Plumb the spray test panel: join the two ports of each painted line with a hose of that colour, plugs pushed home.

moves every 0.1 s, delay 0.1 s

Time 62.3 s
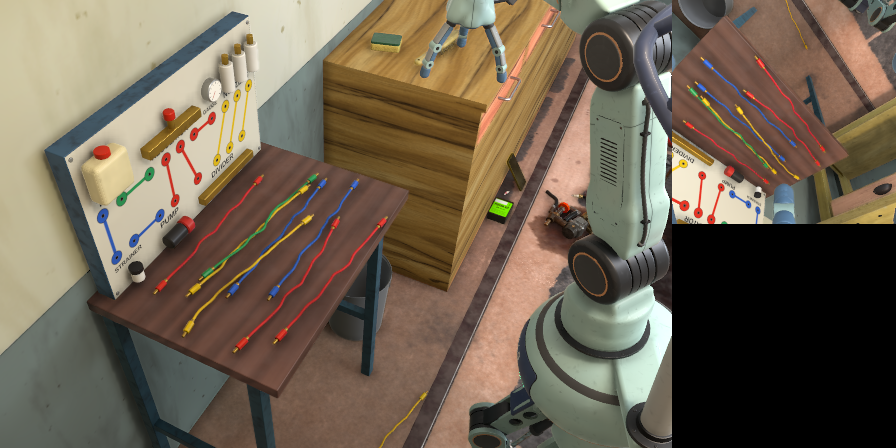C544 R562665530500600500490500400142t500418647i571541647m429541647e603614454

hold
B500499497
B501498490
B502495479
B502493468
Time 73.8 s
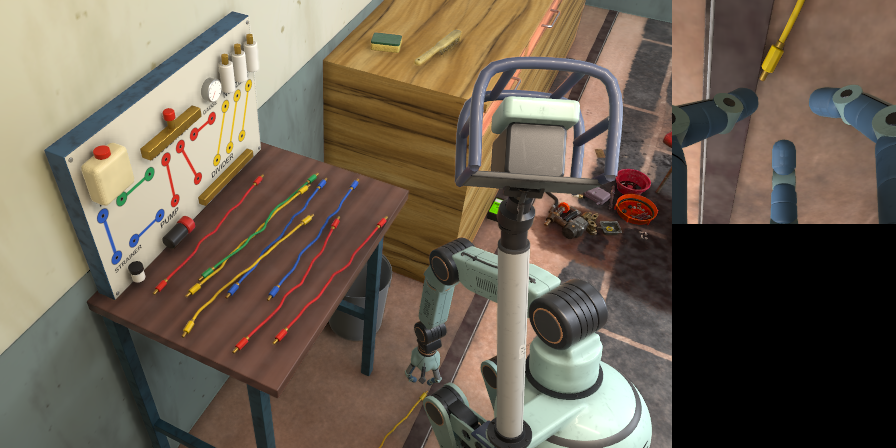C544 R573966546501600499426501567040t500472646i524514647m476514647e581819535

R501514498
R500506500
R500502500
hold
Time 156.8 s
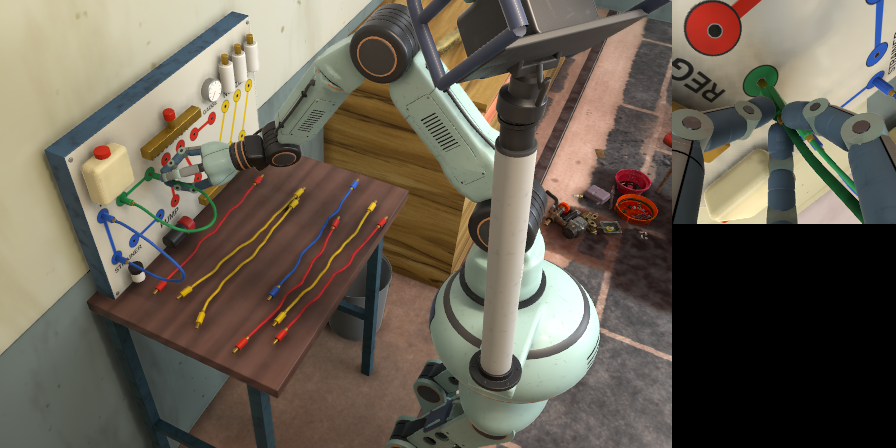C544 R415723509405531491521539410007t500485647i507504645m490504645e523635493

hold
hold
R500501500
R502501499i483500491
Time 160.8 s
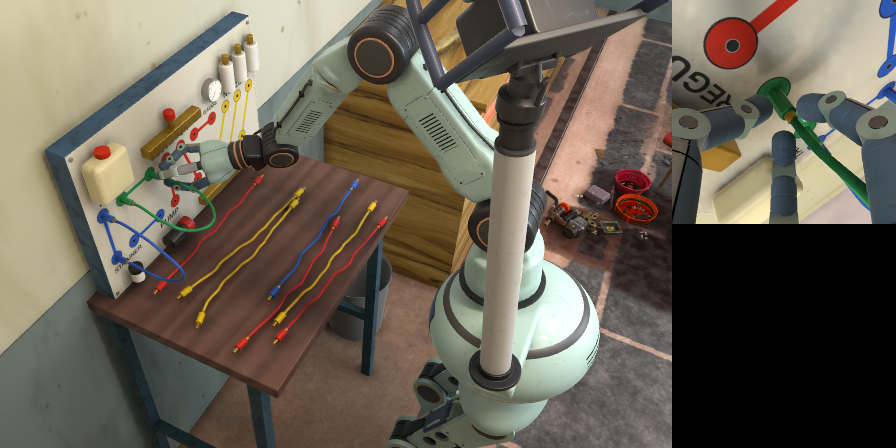C544 R415722512404528495517541410020t500483647i516509647m484509647e523635494

R516496499500499500500
R520495500499500499500
R526496507499504493500
R530498516498509486500
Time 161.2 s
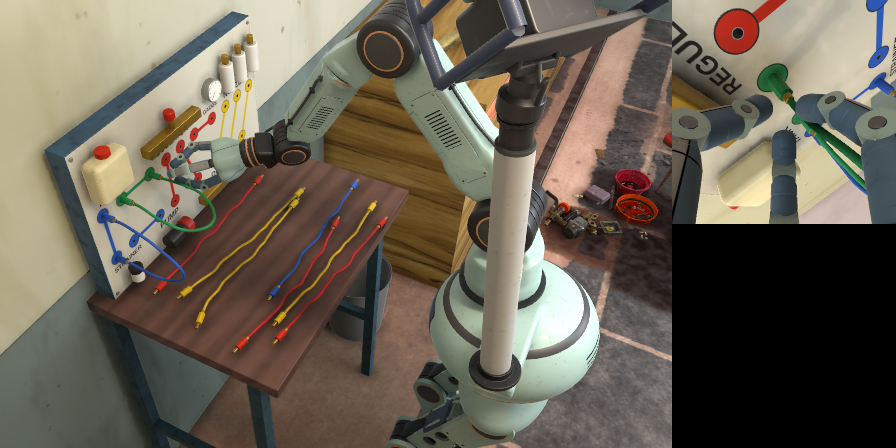C544 R422720512405530495517540410020t500483647i516509647m484509647e529630492

R528503522497513480500
R523508525497516477500
R519511525498518476500
R519513524499519476500
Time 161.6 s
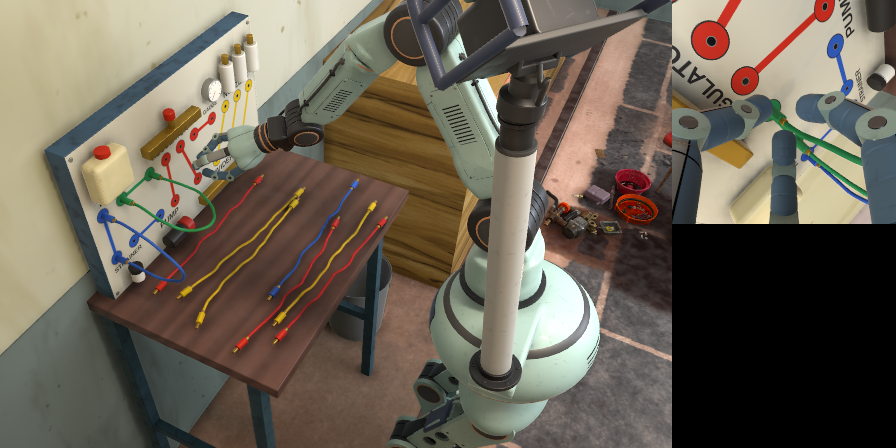C544 R434723522418557512509533406020t500483647i516509647m484509647e538623488

R518515522500520477500
R519517519501521478500
R519519517503521479500
R519520516504521480500
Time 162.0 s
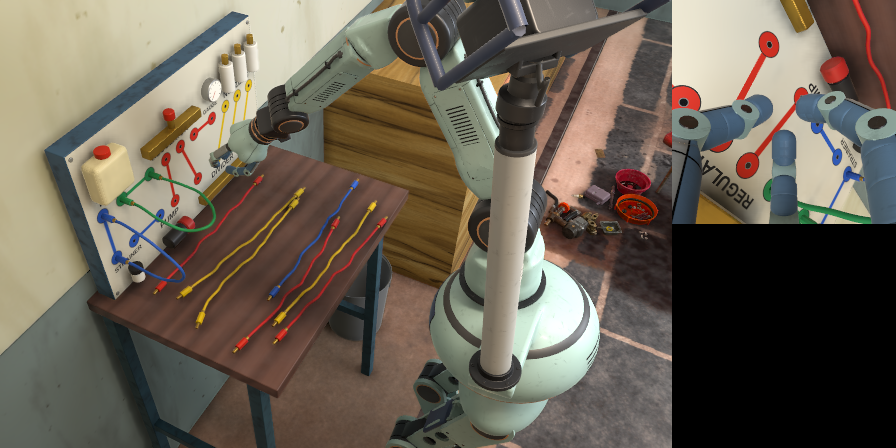C544 R443731532447579532492533406020t500483647i516509647m484509647e535624486

R519522515505522481500
R520524513506522481500
R521525512507522481500
R522526511508522482500
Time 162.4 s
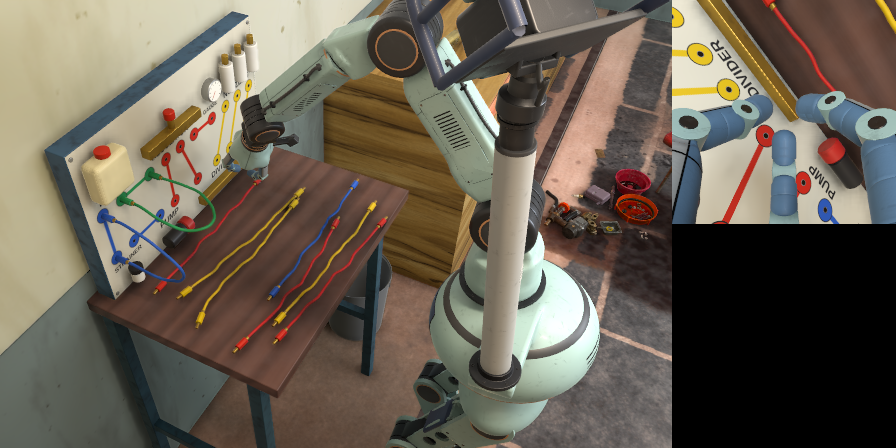C544 R455741540489585552472547416020t500483647i516509647m484509647e524632487

R523528510509522483500
R524531510509522483500
R524534510508520484500
R523536510507518486500
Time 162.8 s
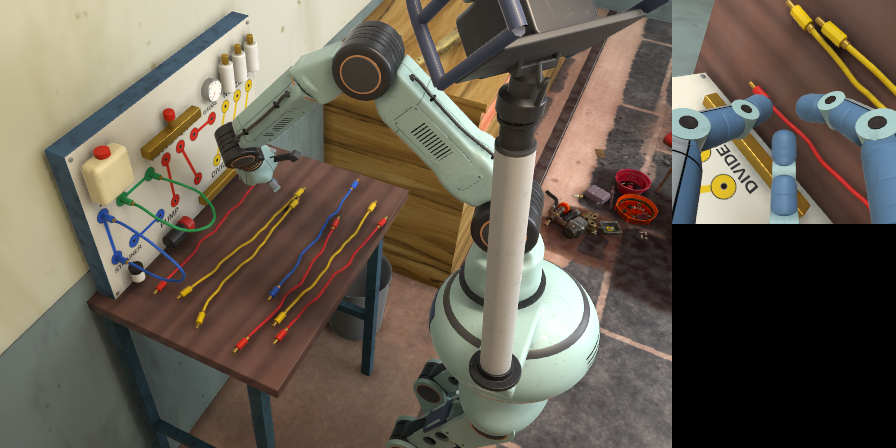C544 R465752544523577559463563432020t500483647i516509647m484509647e510647490

R516533509504511491500
R508527507502504496500
R504518504
R502511502
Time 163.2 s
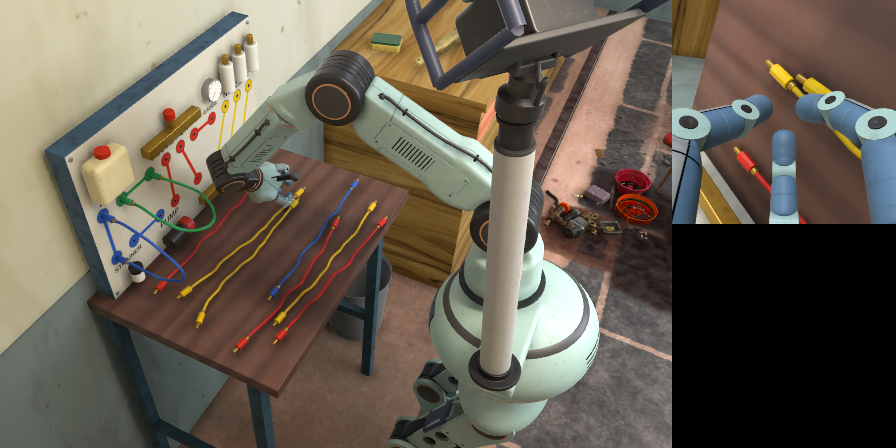C544 R471765548539570559462571441020t500483647i516509647m484509647e503658494

hold
hold
R500500500
hold
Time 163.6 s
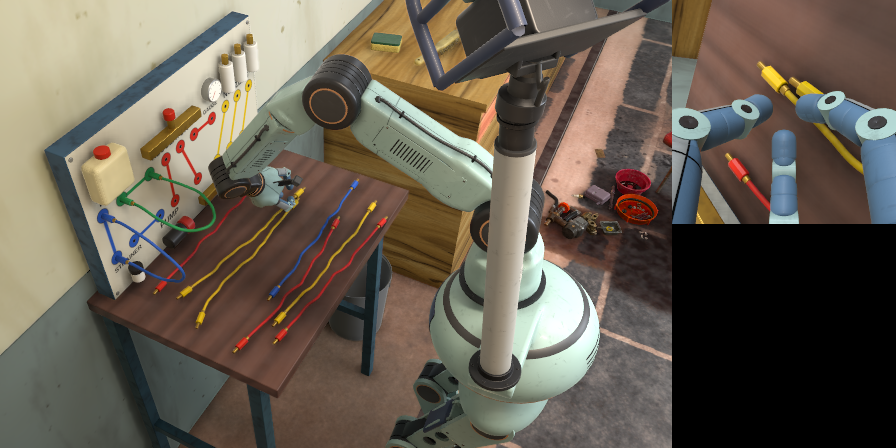C544 R471767548539570559462571441020t500483647i516509647m484509647e503659494

hold
R502501503
R504502507
R507504512500499501500
R509505516
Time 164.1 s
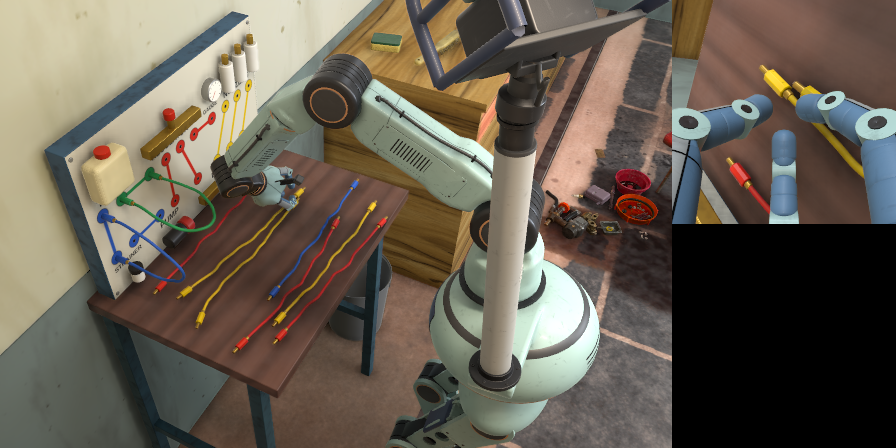C544 R473768551538570560462571441020t500483647i516509647m484509647e503659495

R510505517500499500500
R510506516
R506508513500499500500
R501510510
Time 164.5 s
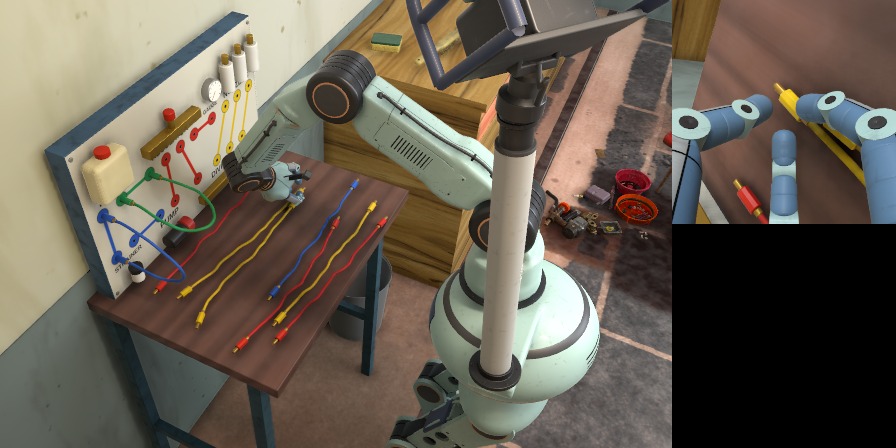C544 R477771558538571560462571440020t500483647i516509647m484509647e504660500

R495507507
R491504506
R489502505
R490503504i499502500
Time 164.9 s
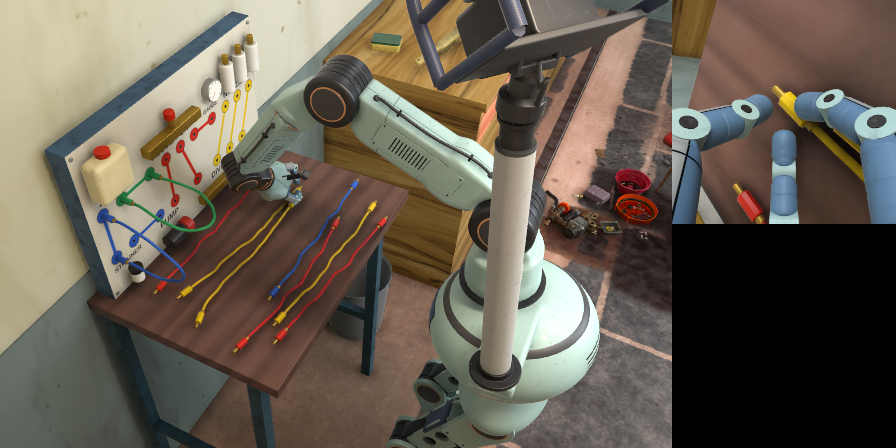C544 R473773561538571560462571440020t500483647i517507647m484509647e503663501

R492505501
R493507498
R495507496
R497506495i498511502
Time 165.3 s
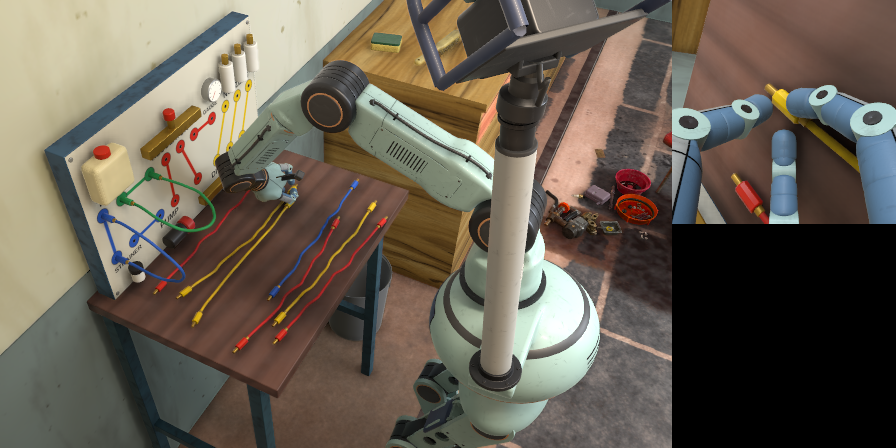C544 R471774560538571560463571440018t500483647i516500645m484508646e502666501

Ri499512502
R500504498i499514502
Ri500516503
Ri501517503m500502500
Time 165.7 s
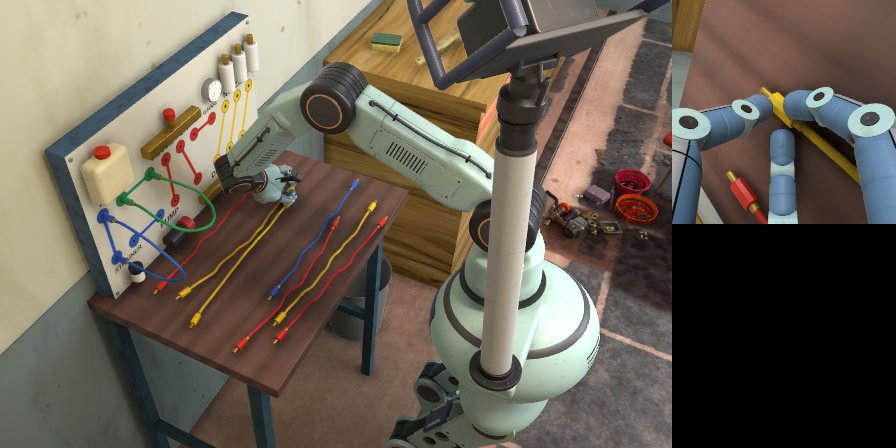C544 R471774560538571560463571440017t500483647i514500644m485508646e501666501

Ri502518504
Ri502520504m500503501
Ri502521504
R499503498i503522504
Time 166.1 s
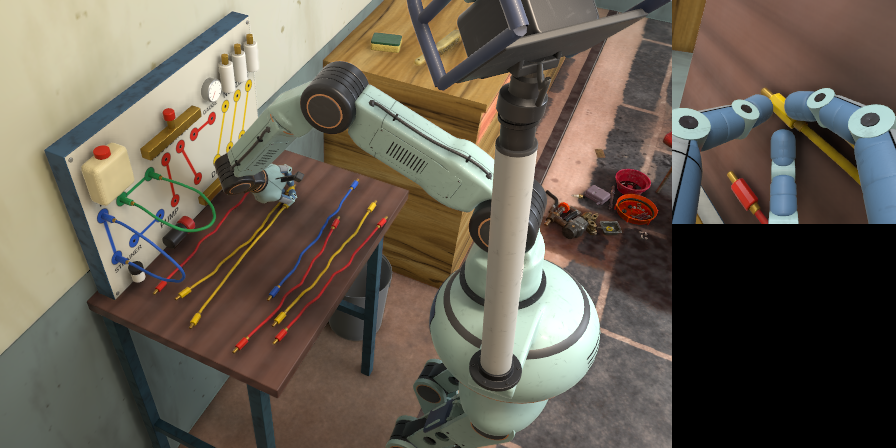C544 R471774560538571560463571440017t500483647i514502645m485508646e502666501

R499503498i504520504
R499501498i504521503
R499498498i503518501
R496493495
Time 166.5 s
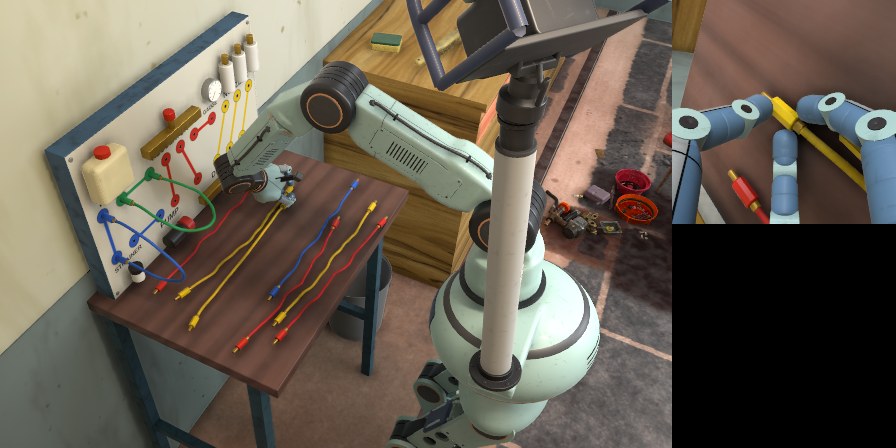C544 R471773559538571560463571440021t500483647i515513647m485510647e502665500

R493489490m500499499
R490488485i501510501
R490490483500500500500i499496500
R491493486i498489499
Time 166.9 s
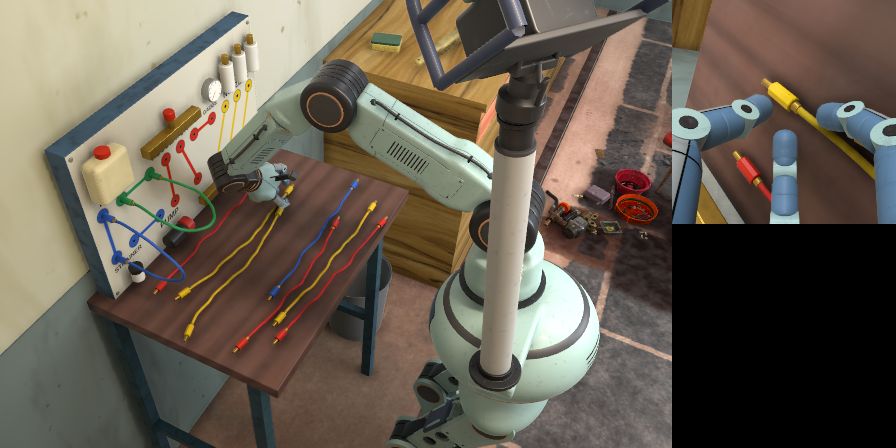C544 R467769554537571560462571440027t500483647i517525648m485509646e502663496

R494495490i497487499
R497498495i499489499
hold
R500500500
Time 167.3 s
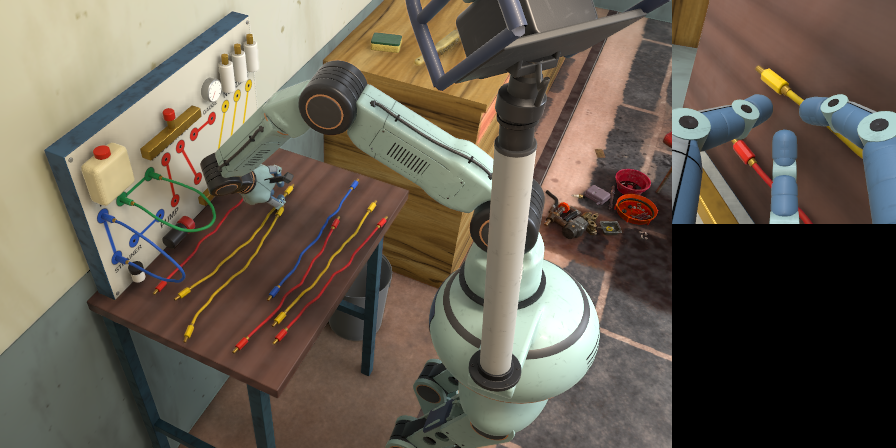C544 R465767551537571560462571440020t500483647i515510647m485509646e501662495

hold
R500500501
R502503504500498500500
R505506507500495500500
R509509510500493500500
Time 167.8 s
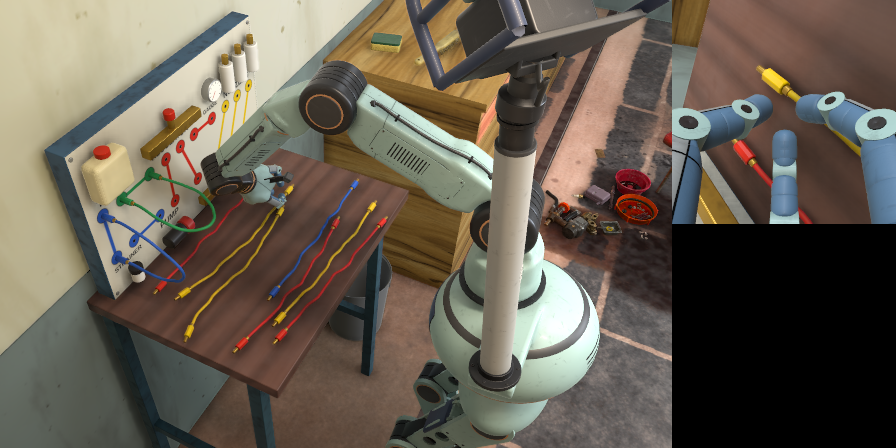C544 R466768552536571561464571439020t500483647i515509647m485509646e502662496

R511510513500492500500
R509512511500493500500
R505512507
R502510503
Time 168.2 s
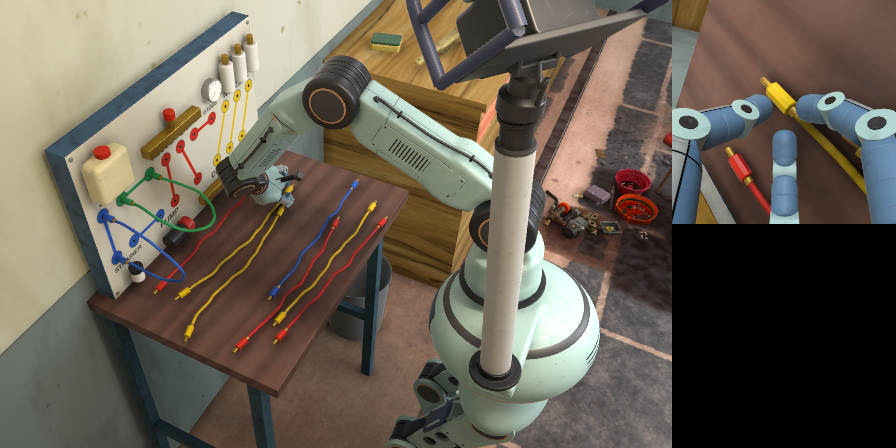C544 R470773557530571564470571436020t500483647i515509647m485509646e503662498

R501506502
Rm499500501
hold
Ri501503501m499502502
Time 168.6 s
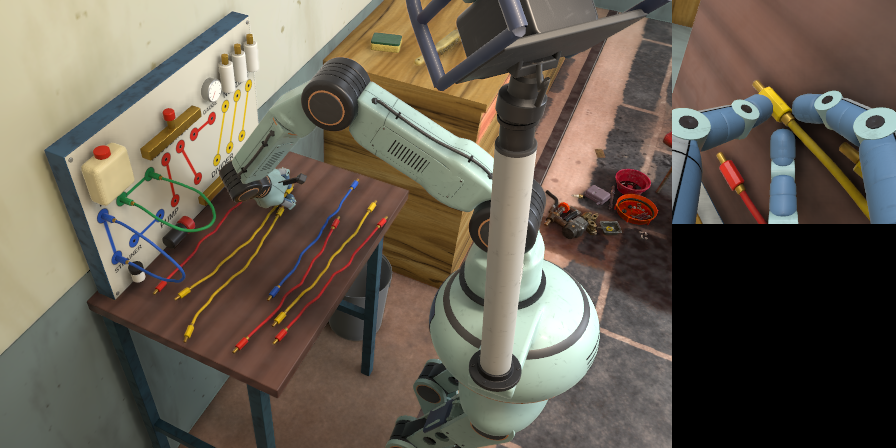C544 R470774557530571564470571436017t500483647i515507646m486507646e502663498

R500502501i501504501
Rt500502499i492497499m508497499
Ri490497497m511497497
Rt500502500m512497496
Ri494498498m513497494
Ri493498497m513497493
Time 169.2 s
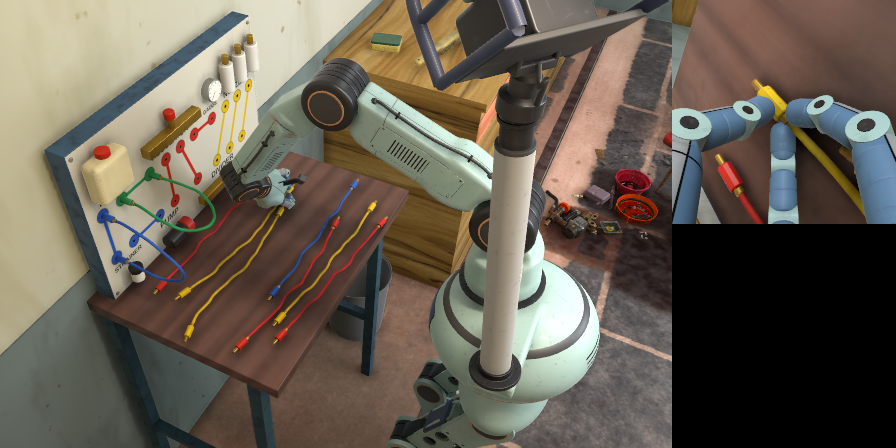C544 R470775558530571564470571436008t500484647i510504645m492504645e502663499

Rm511496495
Rm508496496
Rt500500499m507497496
hold
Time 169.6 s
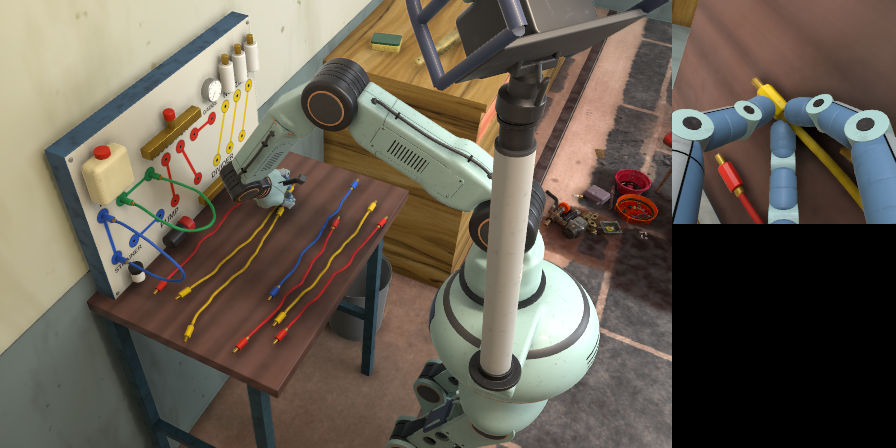C544 R470775558530571564470571436007t500484647i510503645m493503645e502663499

Rt500501498
Rt500502499i492499498
Rt500503499
Rt500502500
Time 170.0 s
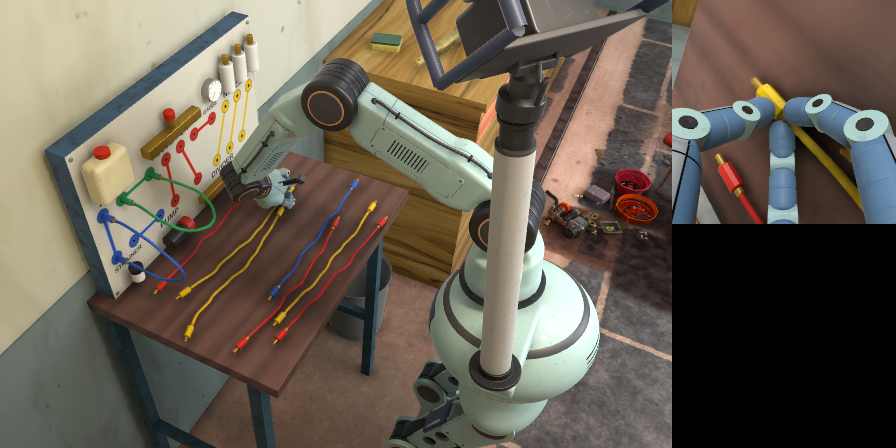C544 R470775558530571564470571436006t500485646i509503645m492503645e502663499

Rt500501501
Rt500500502
Rt500500502
R500498500
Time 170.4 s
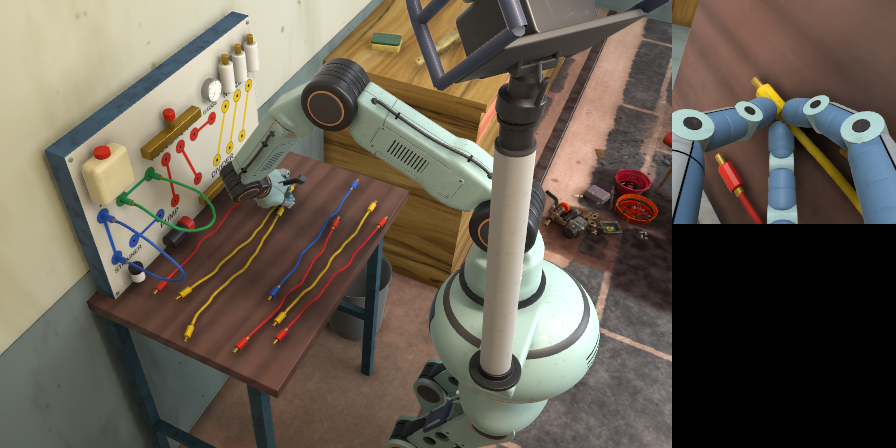C544 R470775558530571564470571436006t500485647i509503646m491503645e502663499

R500495500t500499500
R500489500t500498499i493500497
R500484500500498500500t500497498
R499481501502490496500t500497497
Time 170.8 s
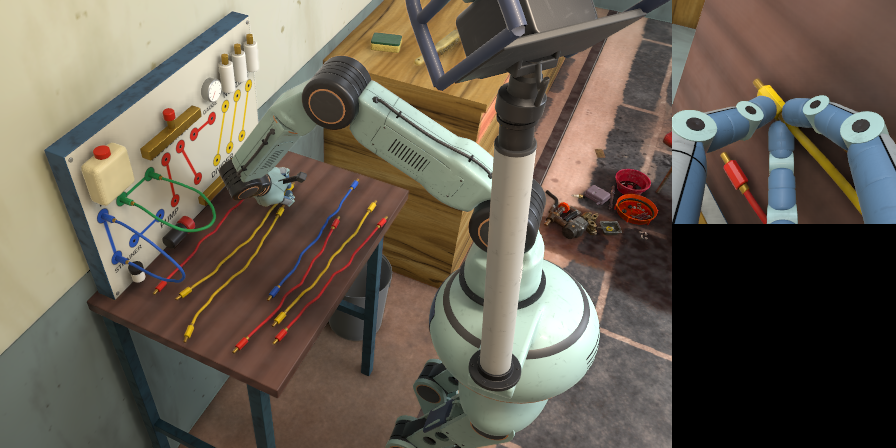C544 R470771558530571564470571436007t500484647i509502646m491503645e504660498

R497480503504481491500t500499499m508498496
R496483503505477489500t500501501
R495488503505475488500
R495491503505475488500
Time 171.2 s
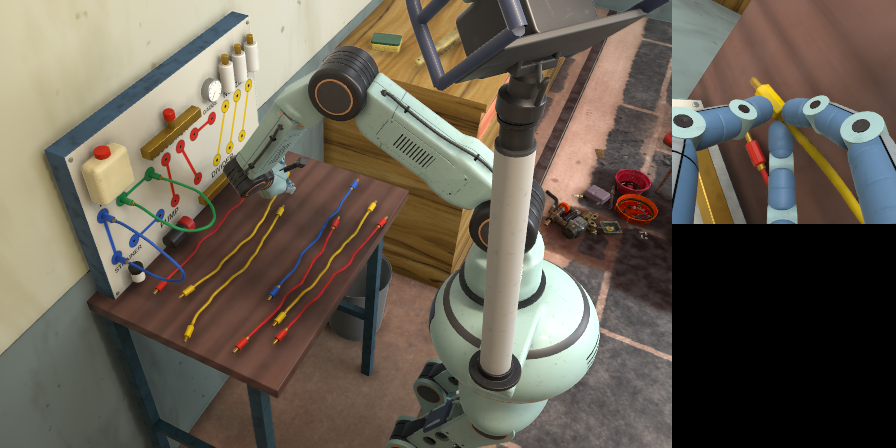C544 R468763559516563576503577436007t500483646i509502646m491503645e506654495

R495491504505475488500t500501500
R496492504505475488500
R495493504505475488500
R495493503506475488500
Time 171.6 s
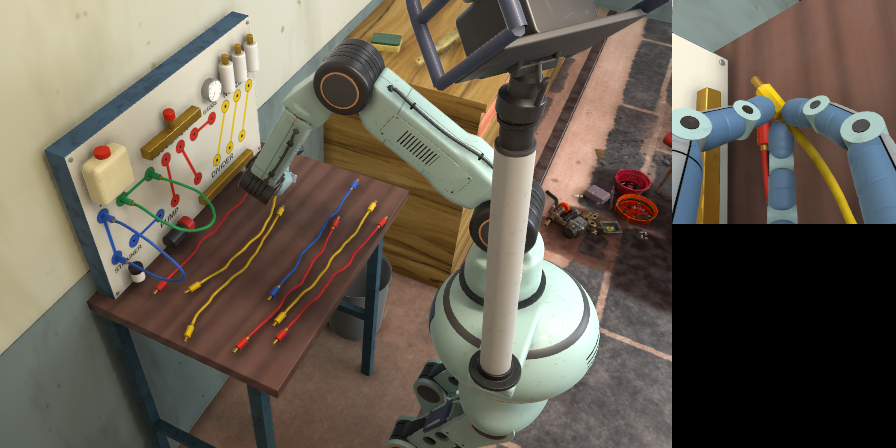C544 R465759561496555583539578450007t500484647i509502646m491503645e509650495

R494493503505474488500
R494492503505474488500
R494492504505475488500
R493492504505475488500
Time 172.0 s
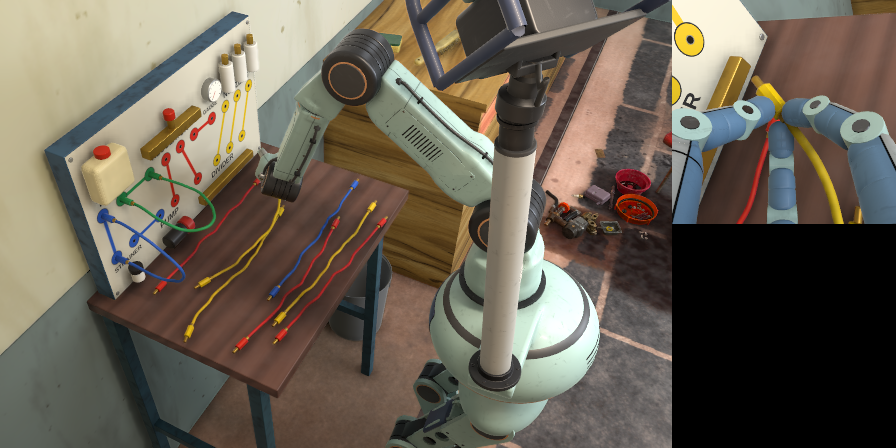C544 R462756562474551582567571477007t500484647i509502646m491503645e513646497

R492492504505475488500
R486492507506475488500
R480493510505478490500
R477496511503486494500
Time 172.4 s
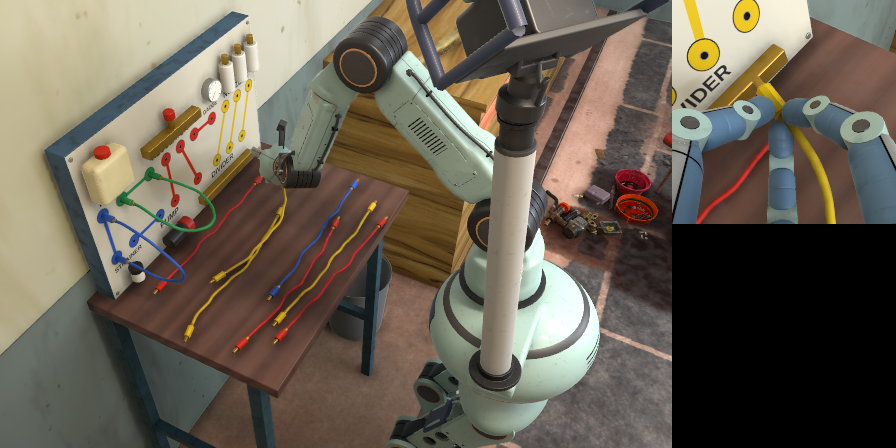C544 R457753564457551575580560506007t500484647i509502646m491503645e518643501

R478498511
R485500508500500500500
R492500504
hold
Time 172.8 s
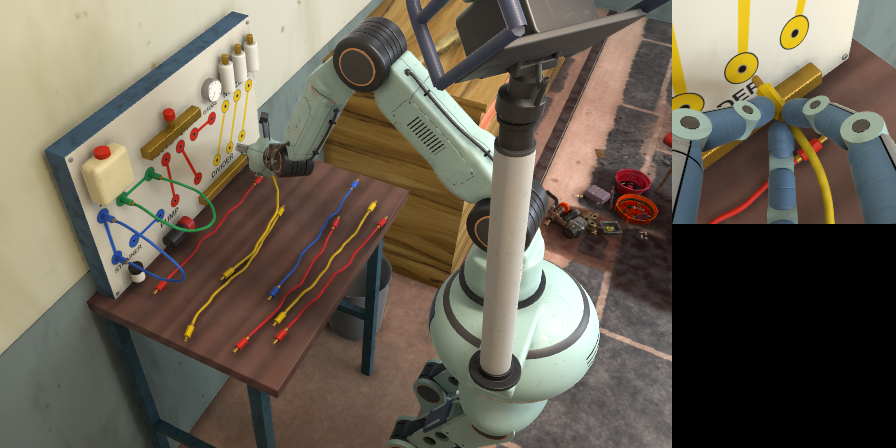C544 R448753568453551572582556513007t500484646i509502646m491503645e516646502

hold
hold
hold
R498501500
R495502501
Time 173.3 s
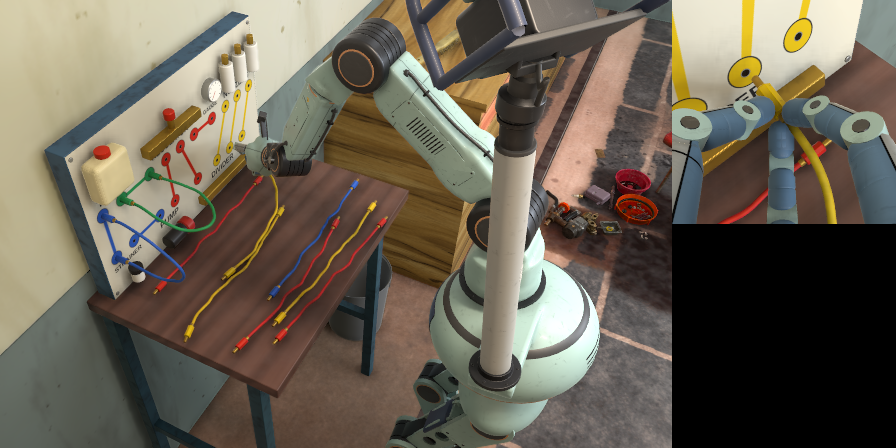C544 R448753568453551572581557513007t500484647i509502646m491503645e516646502

R494502501
R493502502
R493500502
R495500502
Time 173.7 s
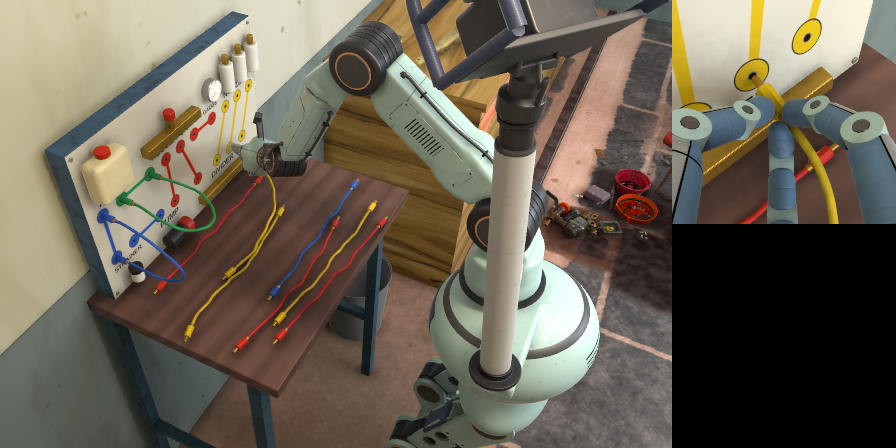C544 R445753569453551572581557513007t500484646i509502646m491503645e515647502

R496499502
R497500502i493499497
Ri492498497
hold
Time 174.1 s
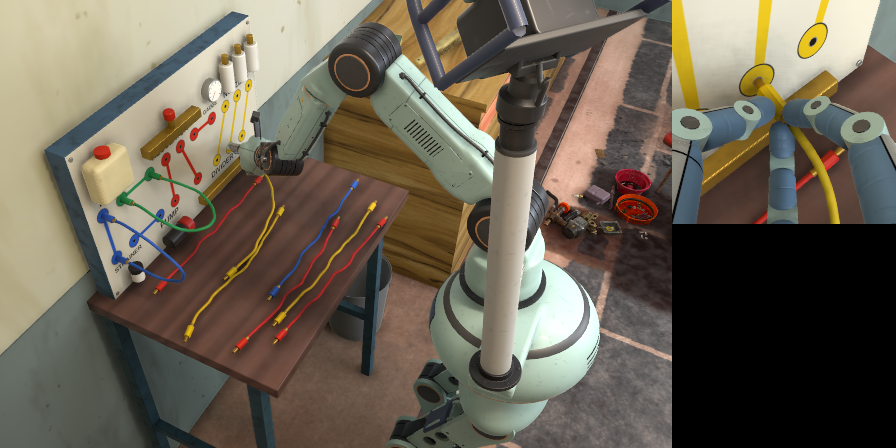C544 R444753569453551572581557513007t500484646i509503646m491503645e514648502

Ri491497497
hold
hold
R497499502i491497496
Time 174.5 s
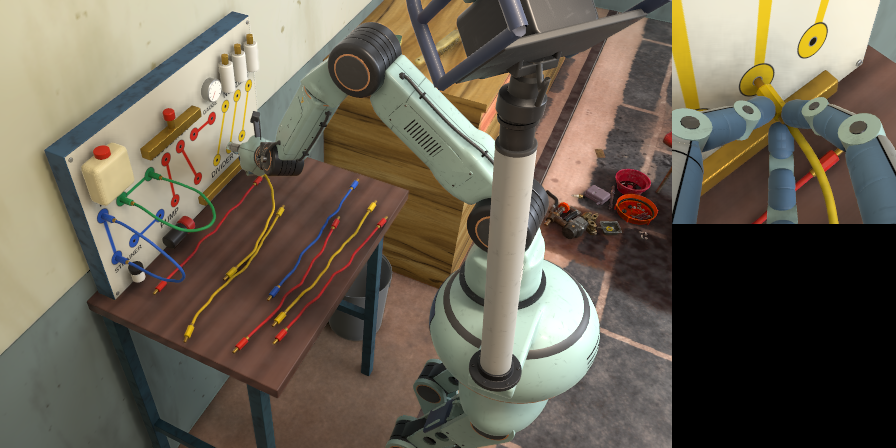C544 R444753569453551572581557513007t500484646i507503646m490503646e514648502

R496498503
R494497503i491497496
R492497504
R492498503i491496496
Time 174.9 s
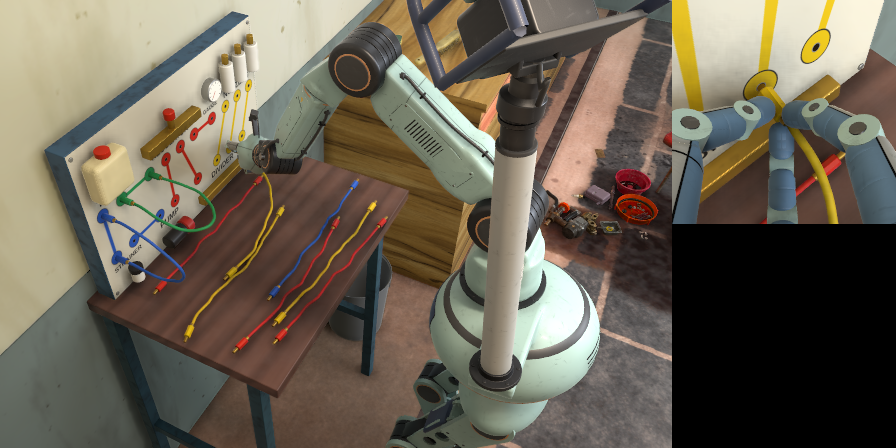C544 R443753570453552572582557513007t500484646i507504646m490504646e514648502

R491498504m513495492
R490498504m514494492
R490499505
R489499505
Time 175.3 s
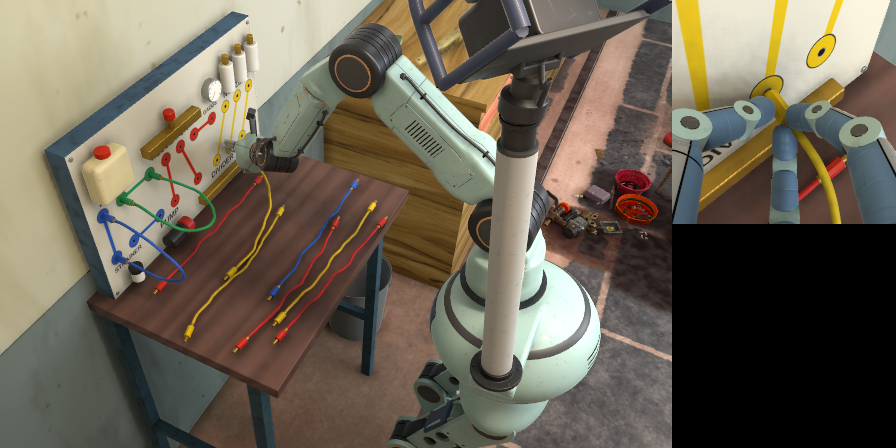C544 R442752570454552572582556512009t500484646i507507647m490507646e514648502

R490500505
R492500503
hold
hold
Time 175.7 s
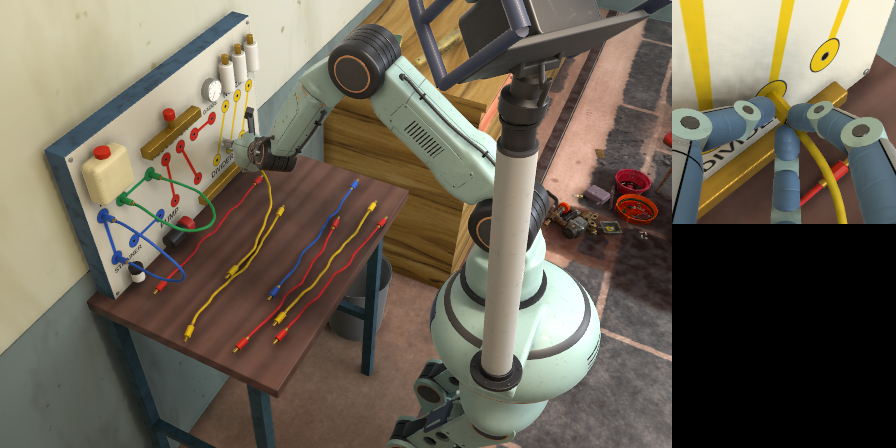C544 R441752571454552572582556512010t500484646i507508647m491508646e514649502

hold
R493500503t500498500i510501499m493501500
R494500503i512502499m492501500
R496501502i512501499m491501501
R502501500i507501500m493499501
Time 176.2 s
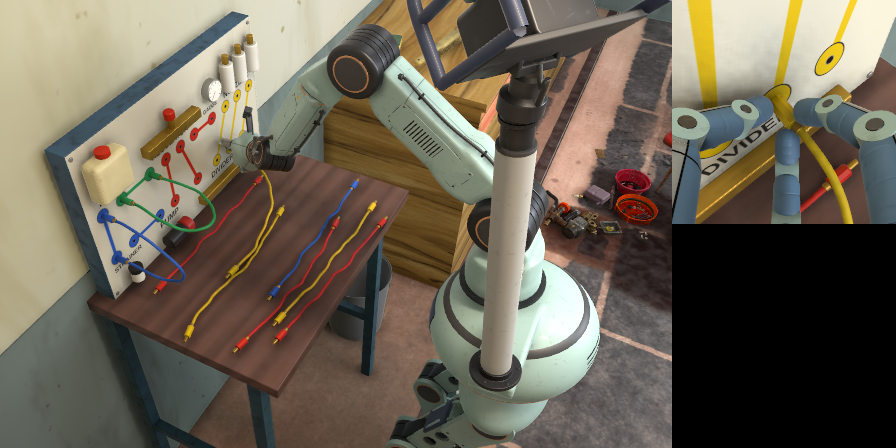C544 R439752571453551572582556513022t500482646i518509646m483509646e514649502

R505499498i500500501m498500501
R506498496i497500501m501500500
R505497494m503500500
R505495493
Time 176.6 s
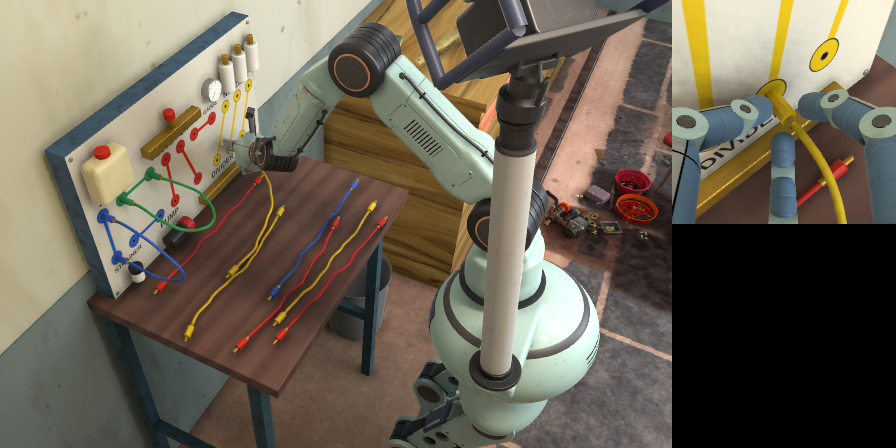C544 R442751570453551572581557513021t500482646i516509647m483509647e515647502

R507494491500501500500
R508493490
R511492486499500499500
R512490480498498497500
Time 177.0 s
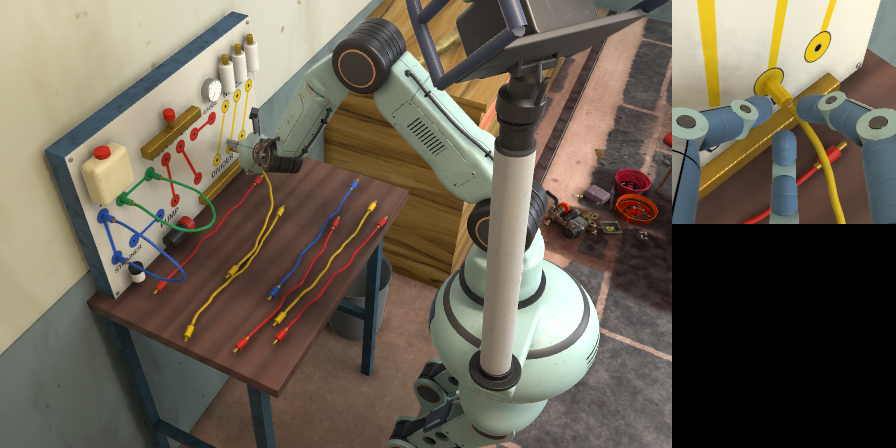C544 R446748565453552572582556512020t500482646i516509647m485509647e517643499

R507488471492492493500
R500488463486485489500
R497490461483480487500
R496494462481478487500
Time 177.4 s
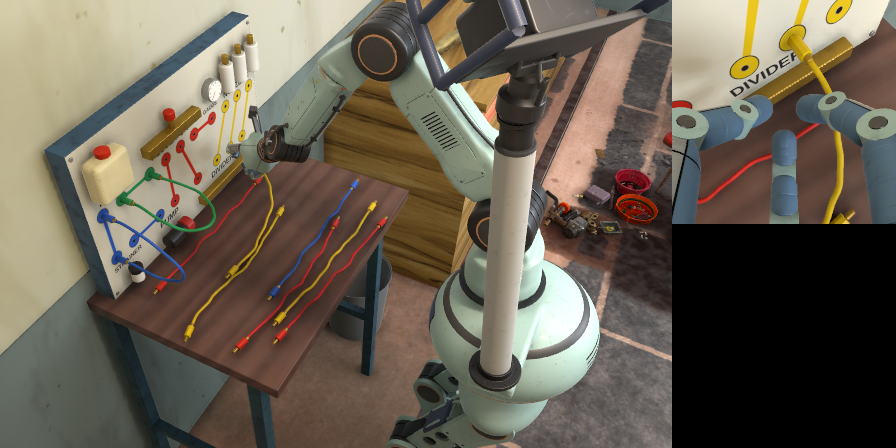C544 R447744548450572548586545522020t500482646i516509647m485509646e526632494

R496498464481476490500
R497501466481475494500
R501505468482476496500
R503507468483475497500
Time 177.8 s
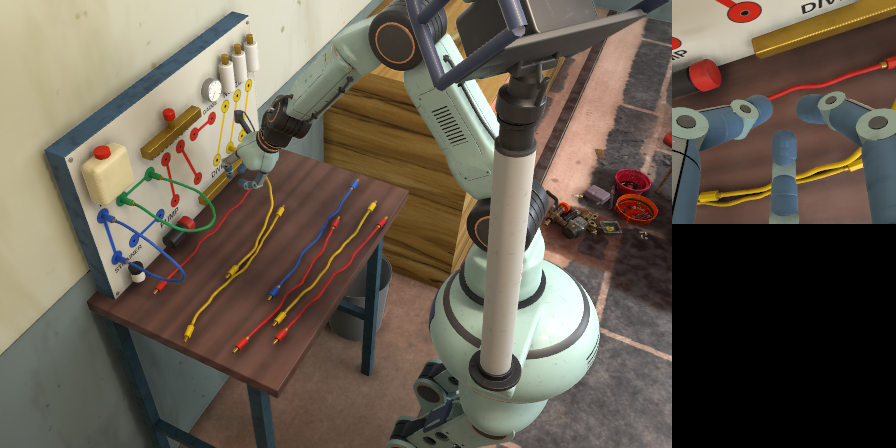C544 R447745534447584514581545537020t500482646i516509647m485509646e531629495

R505510467483475500500
R507512468483475502500
R508514468483475504500
R509518467483476504500
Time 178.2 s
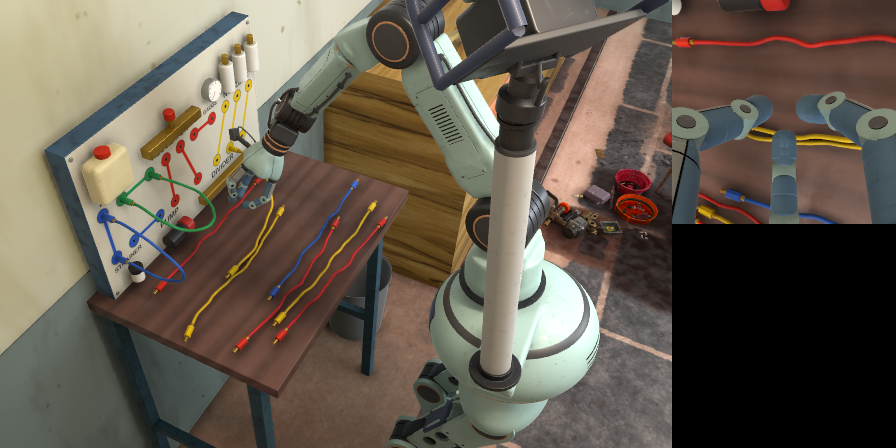C544 R450749518448582475564556552020t500482646i516509647m485509646e529633501

R510524468484477504500
R510528471485478505500
R508530482490486503500
R503528493496494501500
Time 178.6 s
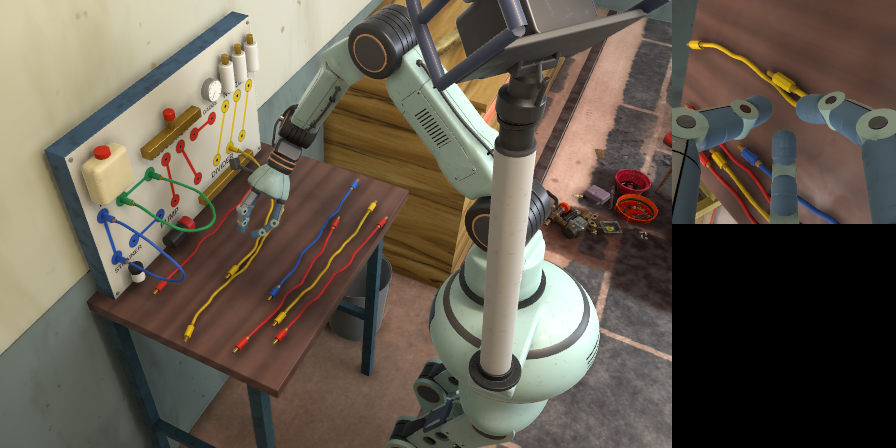C544 R454762506456571445544570556020t500482646i516509647m485509646e522645509

R501520498
R500512500
R500505501500501500500
hold
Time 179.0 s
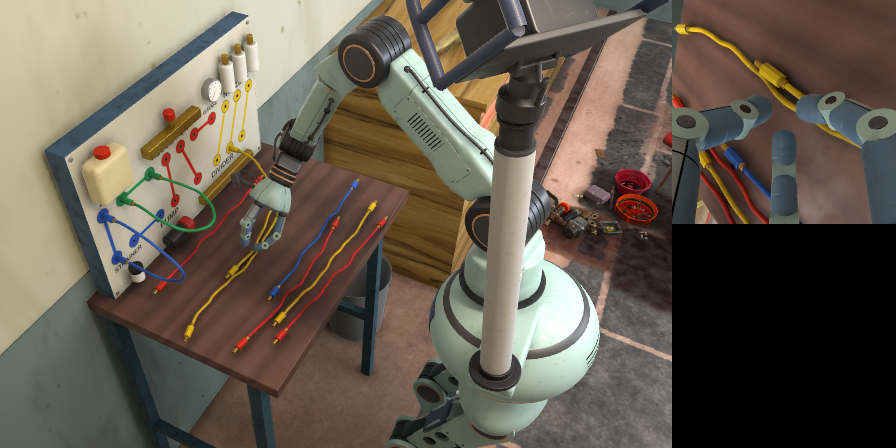C544 R454766506456571444544571555020t500482646i516509647m485509646e519649511

hold
R497501496
R494502492
R490504488
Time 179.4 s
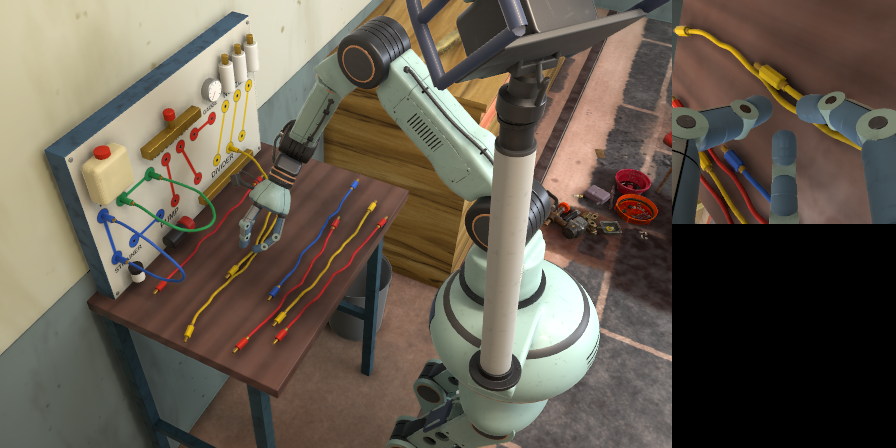C544 R453767504456571444544571555020t500482646i516509647m485509646e518649511

R487505485
R486507483
R487507484
R489509490
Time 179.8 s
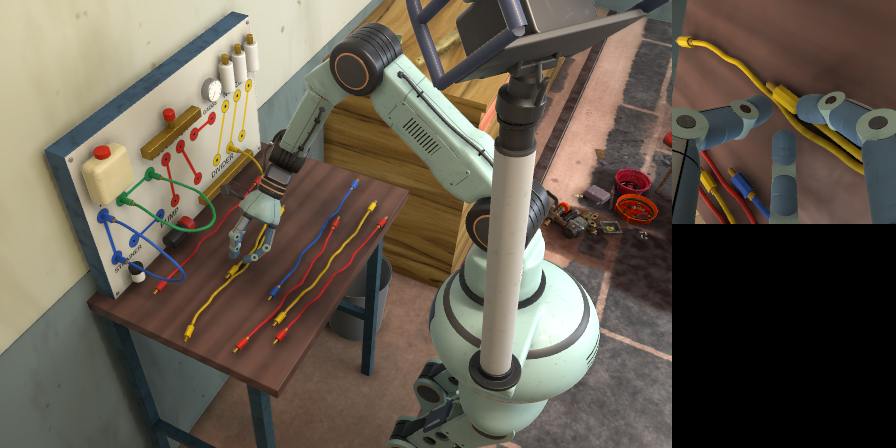C544 R448769497457571444544571555020t500482646i516509647m485509646e514652507

R490510497
R491508503
R492505507
R494505508
